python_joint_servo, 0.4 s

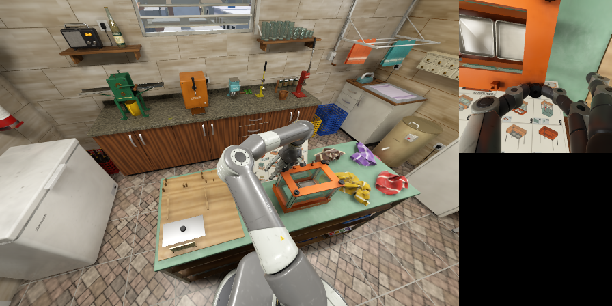R joints -53 72 -82 93 42 99 165, 643 77 237, -2 2 -100, -61 79 3, 18, tips 0 -22 175, 30 98 175, 0 20 177, -30 94 176. Torso joints 925. Base. Camera 16 184 936, 66 24 -72, 34 -94 0
arm.servo_j([-0.931, 1.263, -1.424, 1.618, 0.739, 1.735, 2.879])
arm.gripper.move(0.018)
arm.move_thumb(0.000, -0.022, 0.175)
arm.move_index(0.030, 0.098, 0.175)
arm.move_middle(0.000, 0.020, 0.177)
arm.move_ring(-0.030, 0.094, 0.176)
torso.move(0.925)
base.move(0.000, 0.000, 0.000)

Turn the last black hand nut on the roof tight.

arm.servo_j([-0.936, 1.258, -1.420, 1.621, 0.744, 1.714, 2.843])
arm.gripper.move(0.023)
arm.move_thumb(0.000, -0.025, 0.175)
arm.move_index(0.030, 0.098, 0.176)
arm.move_middle(0.000, 0.022, 0.178)
base.move(0.000, 0.000, 0.001)
